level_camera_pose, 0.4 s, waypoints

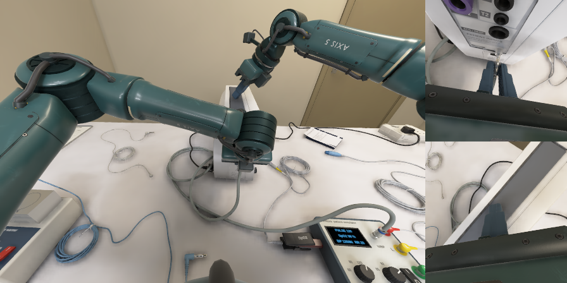R 81 146 494, -42 81 41, 69 -1 73, 0. L 84 298 330, 6 82 57, 100 0 -10, 11. Base. Camera 424, 0 56 83, 100 0 0
R520537373458581541569499573000 L521574333506582557600500490011 B500500500

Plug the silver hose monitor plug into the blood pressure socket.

R520540373459583538568500573000 L521575333506582558599500490000
